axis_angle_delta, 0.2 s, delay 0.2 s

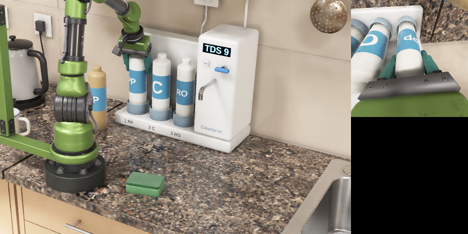R 426 61 193, 37 6 -93, -15 99 0, 60. Camera -1132 -922 831, 81 43 -40, 49 -87 3

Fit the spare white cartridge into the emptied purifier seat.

position: -0.1 0.0 -0.2; rotation: -0.75 0.66 -0.04 0.1; gripper: 7.8
